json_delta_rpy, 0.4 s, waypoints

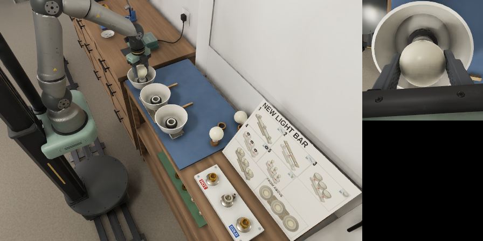R 439 68 113, 0 0 -100, 95 30 0, 58. Base. Camera 147 -887 953, 30 55 -78, 88 -47 1

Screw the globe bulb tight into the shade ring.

{"arm": {"position": {"x": 0.0, "y": 0.0, "z": -1.1}, "rotation": {"roll": 0.0, "pitch": 0.0, "yaw": -42.5}, "grip": 0.51}}
